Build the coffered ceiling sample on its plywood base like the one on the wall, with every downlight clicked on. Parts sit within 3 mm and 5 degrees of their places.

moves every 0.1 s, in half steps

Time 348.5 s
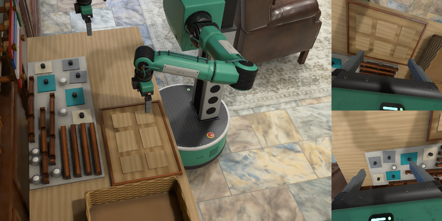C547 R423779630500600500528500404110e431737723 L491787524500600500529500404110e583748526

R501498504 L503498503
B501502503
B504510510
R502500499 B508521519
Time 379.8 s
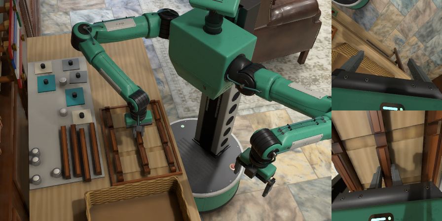C547 R486844526500600500403500478022e426762592 L584787432500600500569500428110e665748475

hold
hold
R499502503
R499506503
R499510503
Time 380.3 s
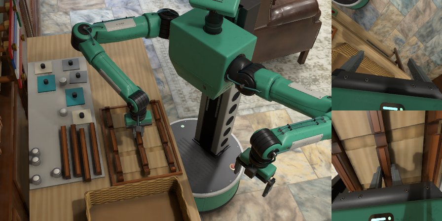C547 R485845526500600500403500478022e426762592 L584787432500600500569500428110e665748475

R501514502
R501516502
R501514504
R499512504
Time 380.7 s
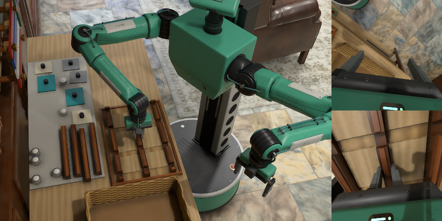C547 R485849526500600500403500478022e426764591 L584787432500600500569500428110e665748475

R501510502
hold
R501502502
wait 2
R501502502500500500511
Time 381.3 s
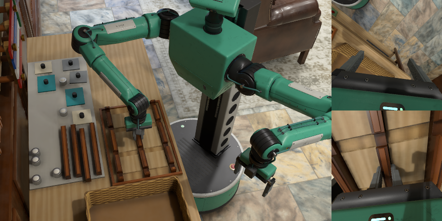C547 R485850526500600500403500478022e426765591 L584787432500600500569500428110e665748475

hold
hold
hold
R499496504
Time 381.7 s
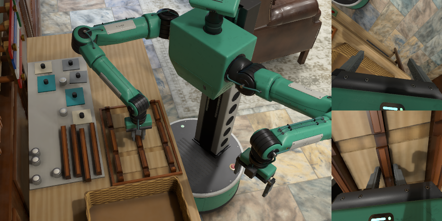C547 R485850526500600501403500478033e426765591 L584787431500600500569500428110e665748475

R499484504
R499468503
R498450501
R495442497
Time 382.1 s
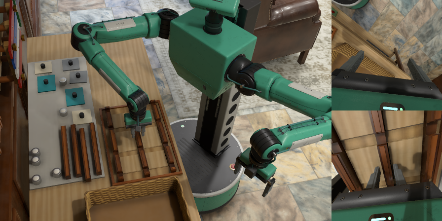C547 R485843526500600500403500478033e426762592 L584787432500600500569500428110e665748475

R476446485
R457458470e500478506
R435474455e501490502
R421486443e503500495
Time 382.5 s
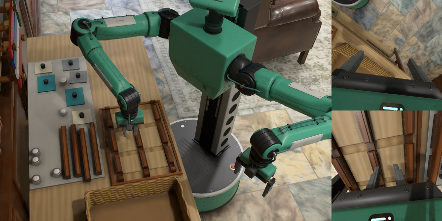C547 R475835518500600501403500478033e426758594 L584787432500600500569500428110e665748475

R414494439
R413496437
R413500437
R414504439
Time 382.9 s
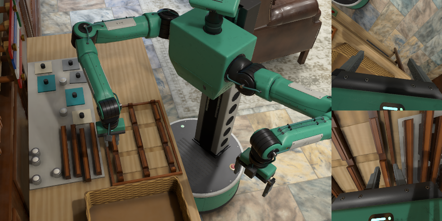C547 R457835504501600501403501478033e427760591 L584787432500600500569500428110e665748475

R419512444
R432518452
R454526468
R476528485
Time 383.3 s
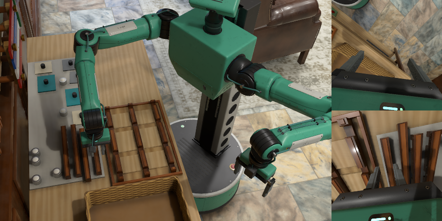C547 R444840495501600501403501478033e429765585 L584787431500600500569500428110e665748475

R492520496
hold
R501498502
hold
R499500503
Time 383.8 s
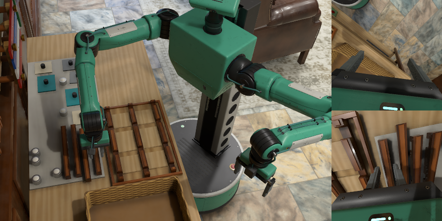C547 R444841494500600501403500478033e429767584 L584787432500600500569500428110e665748475

R499508503
R499518503
R501526502
R501530504
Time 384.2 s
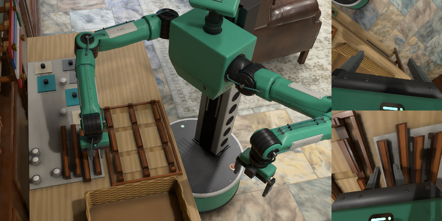C547 R443845494500600501403500478033e430769584 L584787432500600500569500428110e665748475

R501528504
R501522502
R501512502498500501500
R501506502
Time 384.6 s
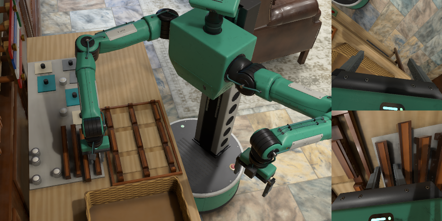C547 R444850494500600500403500478033e430772584 L584787432500600500569500428110e665748475

R501502502
hold
hold
R499498504500500500468
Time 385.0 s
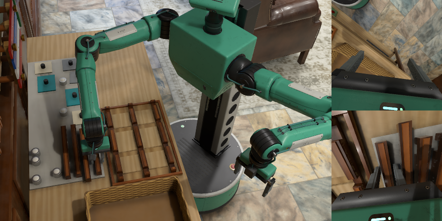C547 R444851494500600500403500478033e430772584 L584787432500600500569500428110e665748475

hold
hold
R501498502
R501496502
R501482502
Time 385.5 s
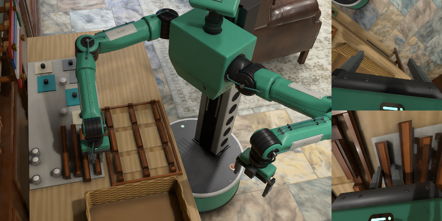C547 R444850494500600500403500478021e430772584 L584787432500600500569500428110e665748475

R501464504
R502446506500502500500
R501436510500506500500e499462504
R504442526500516500500
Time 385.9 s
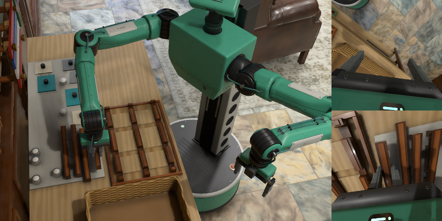C547 R444839495500600500402500481021e429766585 L584787432500600500569500428110e665748475

R508456546500526500500
R512474557500532500500
R513486561502536499500
R514494563502538499500
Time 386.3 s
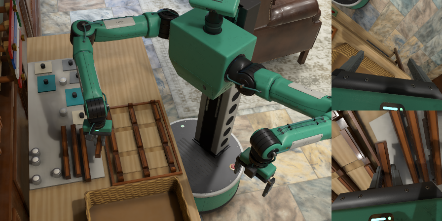C547 R446835507500600500400500505021e425761594 L584787432500600500569500428110e665748475

R514496563500538500500
R514498563500538500500
R514498563502538499500
R514498563501538497500
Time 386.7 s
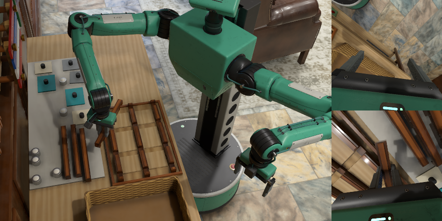C547 R449835519500600500405500532021e421758604 L584787432500600500569500428110e665748475

R514498563499538498500
R514500563500538500500
R514498563502538499500e492490540
R514498563502538499500e492488542
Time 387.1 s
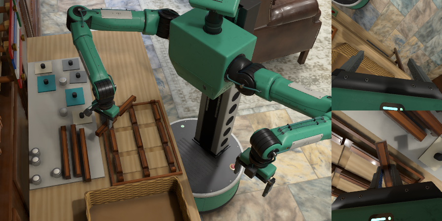C547 R452835532500600500418500557021e418757615 L584787432500600500569500428110e665748475

R514498563500538500500e493490544
R514500563500538500500
R512498563502538499500
R512498563502538499500
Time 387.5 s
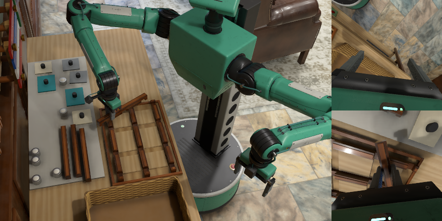C547 R454835545500600500437500578021e417755625 L584787432500600500569500428110e665748475

R514498563500538500500
R514500563500538500500
R513502561501536497500
R513506561501536497500
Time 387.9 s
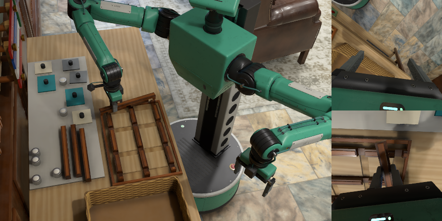C547 R457835558500600500460500592021e416755636 L584787432500600500569500428110e665748475

R512512559500536500500e501504544
R510518545500526500500
R507522527500516500500
R504516511
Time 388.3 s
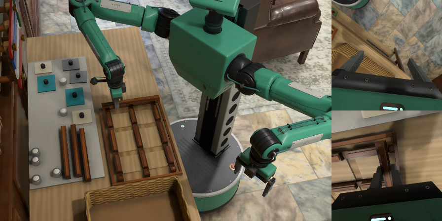C547 R459840565500600500477500597021e416757643 L584787432500600500569500428110e665748475

hold
R501498502
hold
hold
R499502503
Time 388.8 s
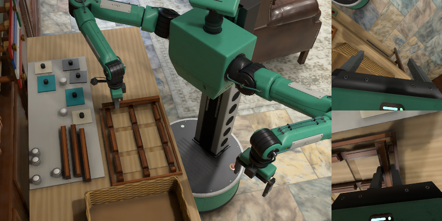C547 R459840565500600500477500597021e416757643 L584787432500600500569500428110e665748475

R499506503499500498500
R501512502
R501516502
R501518502
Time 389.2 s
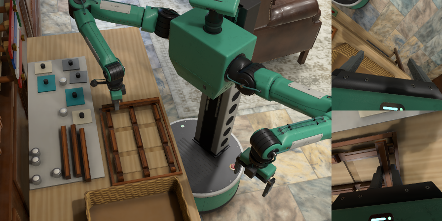C547 R458843565501600500477500597021e415759643 L584787432500600500569500428110e665748475

R501516502
R501516502
R501518502
R499520503
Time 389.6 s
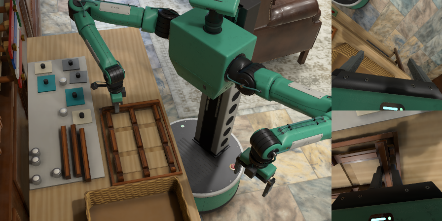C547 R459847565501600500477500597021e415761642 L584787432500600500569500428110e665748475

R499518503
R501516502
R501512502
R501506502
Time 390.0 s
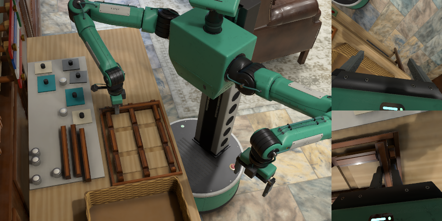C547 R458849565500600500477500597021e415763641 L584787432500600500569500428110e665748475

hold
hold
R501506502500500500511
hold
R501502502
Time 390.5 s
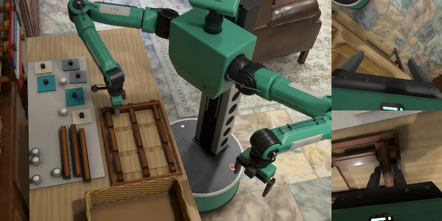C547 R458850565500600501477499597032e415763641 L584787432500600500569500428110e665748475

hold
R501490504e501490502
R501474504e502482506
R498456501e503476510
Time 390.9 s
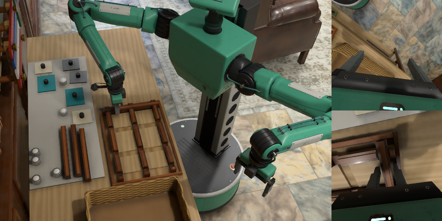C547 R459847565500600500477500597032e415761641 L584787432500600500569500428110e665748475

R497442499500498500500e504472511
R492442488500492500500e503472503
R480452469500480500500e502476487
R470470453500472500500e500486468
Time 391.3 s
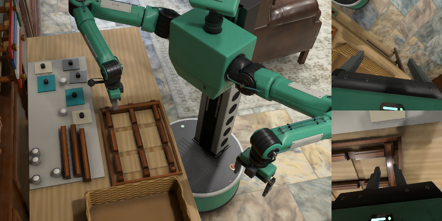C547 R455836561500600500467500595032e416756642 L584787432500600500569500428110e665748475

R465484442500466500500e499494458
R462494439500462500500e499500452
R461500437500460500500e499504452
R461500437498462501500e501504451
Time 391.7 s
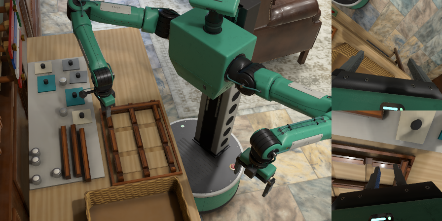C547 R448835547501600501443500582032e416755632 L584787432500600500569500428110e665748475

R461502437498462501500
R459502437498462501500
R460502439500462500500
R462500439498462501500
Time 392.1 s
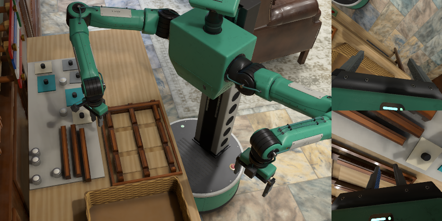C547 R439836533501600501423500564032e417757622 L584787432500600500569500428110e665748475

R462502439498462501500
R461502437498462501500
R461502437498460501500
R462502439499460503500
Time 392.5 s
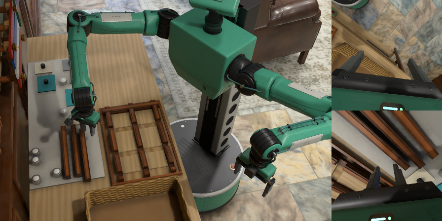C547 R431837520501600500408501539032e419760611 L584787431500600500569500428110e665748475

R460500439499462503500
R461500437500462500500e520512437
R461502437500462500500
R461502437498462501500
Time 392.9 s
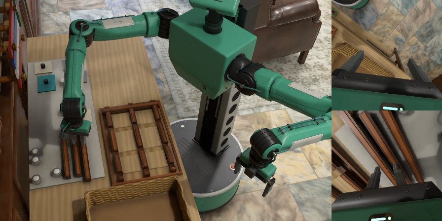C547 R423838506501600501401501513032e422763599 L584787432500600500569500428110e665748475

R460502439498462501500
R460502439498462501500
R462508441499462503500
R470512451499468503500
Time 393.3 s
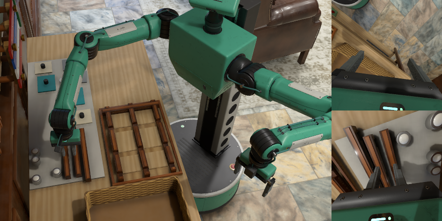C547 R415839493500600501401500485032e429768585 L584787432500600500569500428110e665748475

R479516467498478501500
R488514483498488501500
R494506494
R498500501
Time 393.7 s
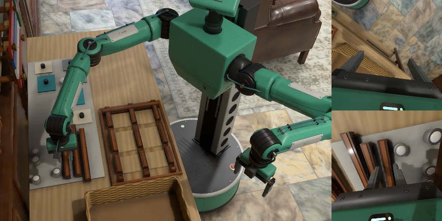C547 R413841489500600500403500478032e433771579 L584787432500600500569500428110e665748475

hold
hold
hold
R501510504
R499520504500498500500
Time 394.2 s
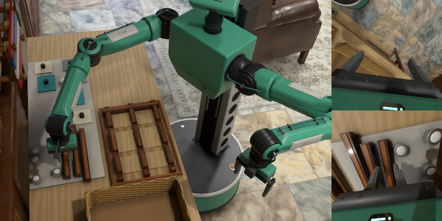C547 R413842489500600500403500478032e433772579 L584787432500600500569500428110e665748475

R499528504
R501528502500500500500
R501526502
R501522502
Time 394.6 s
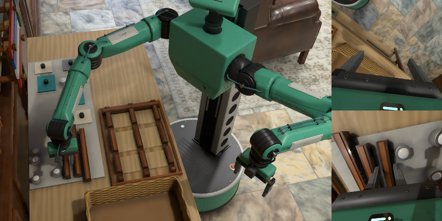C547 R413848489500600500403500477032e433775578 L584787432500600500569500428110e665748475

R499514503
R501506504
R501500504
hold
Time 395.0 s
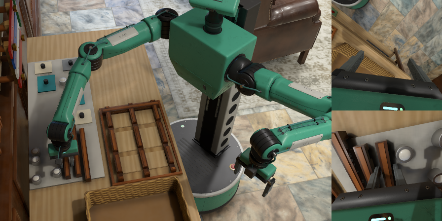C547 R413851489500600500403500477032e434776578 L584787432500600500569500428110e665748475

hold
R501498502500500500468
hold
hold
hold
